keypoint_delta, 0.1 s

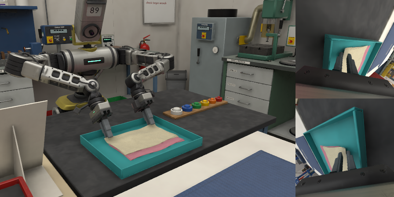R -154 447 945, 37 79 -48, -48 61 63, 13. L 12 447 1072, 37 79 -48, 47 -61 -64, 13. Base. Camera 473, 0 30 95, 100 0 0

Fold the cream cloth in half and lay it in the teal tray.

R497485499496505503496503504 L503486504497503502496501503 B500500500
